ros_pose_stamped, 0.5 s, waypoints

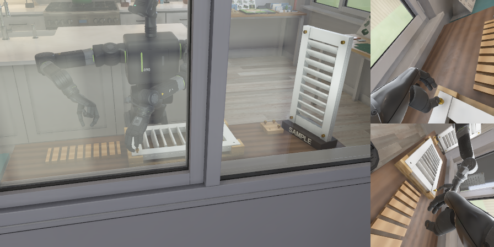R 457 -382 942, 41 -10 -91, 22 97 0, 23, tips 15 28 125, 24 65 125, 6 66 126, -10 40 66, -22 39 59. L 598 -198 875, 0 0 -100, -73 68 0, 22, tips 15 -28 124, 24 -65 125, 7 -65 126, -10 -40 66, -21 -39 60. Base. Camera 1936 -357 1653, -86 25 -45, 27 96 1
right_pose: {position: {x: 0.4570, y: -0.3818, z: 0.9419}, orientation: {x: 0.110, y: 0.970, z: -0.025, w: 0.214}}
right_gripper: {position: 0.0230}
right_thumb: {thumb_x: 0.0151, thumb_y: 0.0278, thumb_z: 0.1246}
right_index: {index_x: 0.0242, index_y: 0.0654, index_z: 0.1252}
right_middle: {middle_x: 0.0060, middle_y: 0.0662, middle_z: 0.1257}
right_ring: {ring_x: -0.0097, ring_y: 0.0400, ring_z: 0.0659}
right_little: {little_x: -0.0216, little_y: 0.0387, little_z: 0.0593}
left_pose: {position: {x: 0.5980, y: -0.1982, z: 0.8748}, orientation: {x: 0.397, y: -0.918, z: 0.001, w: 0.003}}
left_gripper: {position: 0.0222}
left_thumb: {thumb_x: 0.0154, thumb_y: -0.0281, thumb_z: 0.1240}
left_index: {index_x: 0.0236, index_y: -0.0652, index_z: 0.1254}
left_middle: {middle_x: 0.0066, middle_y: -0.0655, middle_z: 0.1255}
left_ring: {ring_x: -0.0101, ring_y: -0.0400, ring_z: 0.0659}
left_little: {little_x: -0.0213, little_y: -0.0388, little_z: 0.0597}
base: {forward: 0.0000, left: 0.0000, turn_left: 0.000}

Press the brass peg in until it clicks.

right_pose: {position: {x: 0.4571, y: -0.3821, z: 0.9413}, orientation: {x: 0.111, y: 0.970, z: -0.025, w: 0.214}}
right_gripper: {position: 0.0231}
right_thumb: {thumb_x: 0.0144, thumb_y: 0.0272, thumb_z: 0.1246}
right_index: {index_x: 0.0242, index_y: 0.0658, index_z: 0.1251}
right_middle: {middle_x: 0.0060, middle_y: 0.0664, middle_z: 0.1258}
right_ring: {ring_x: -0.0098, ring_y: 0.0399, ring_z: 0.0659}
right_little: {little_x: -0.0210, little_y: 0.0389, little_z: 0.0587}
left_pose: {position: {x: 0.5993, y: -0.2007, z: 0.8676}, orientation: {x: 0.397, y: -0.918, z: 0.001, w: 0.002}}
left_gripper: {position: 0.0223}
left_thumb: {thumb_x: 0.0155, thumb_y: -0.0284, thumb_z: 0.1245}
left_index: {index_x: 0.0236, index_y: -0.0653, index_z: 0.1254}
left_ring: {ring_x: -0.0102, ring_y: -0.0406, ring_z: 0.0658}
left_little: {little_x: -0.0210, little_y: -0.0387, little_z: 0.0597}
base: {forward: 0.0001, left: 0.0000, turn_left: 0.000}
